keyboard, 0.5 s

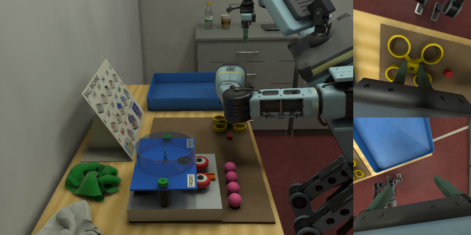R 324 437 1832, 0 100 0, 16 0 99, 110. L 202 685 1430, 0 100 0, -5 0 -100, 26. Base. Camera 728, -1 42 91, 100 3 0

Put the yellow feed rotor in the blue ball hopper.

L> a27 r56 s50 x6
